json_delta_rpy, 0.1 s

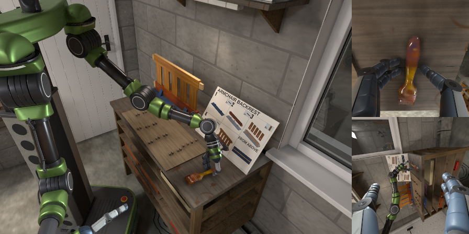R 403 -459 218, 65 67 -35, -29 -21 -93, 126, tips 0 -75 146, 12 74 147, -12 74 147. L 716 -30 18, -4 -3 -100, 54 -84 1, 40, tips 0 28 145, 12 -30 146, -12 -27 146. Base. Camera 617 -818 901, -8 81 -59, 100 10 0

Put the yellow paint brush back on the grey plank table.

{"left": {"position": {"x": 0.0, "y": 0.0, "z": 14.8}, "grip": 0.35, "index": {"index_x": 0.0, "index_y": 2.4, "index_z": 0.2}}}
